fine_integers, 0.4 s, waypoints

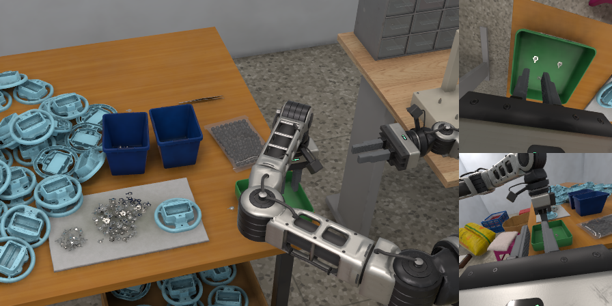R 489 103 158, 0 100 0, 100 0 0, 23. L 511 262 74, 1 0 -100, 0 100 0, 23. Camera -650 806 1304, 71 -24 -66, -30 -95 3
48931,10266,15765,-12122,-12074,-12104,2293,51066,26237,7410,8,31330,-44,2295

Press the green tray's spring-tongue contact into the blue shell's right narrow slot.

48948,10280,13341,-12126,-12073,-12104,2293,51082,26243,5049,8,31327,-48,2295
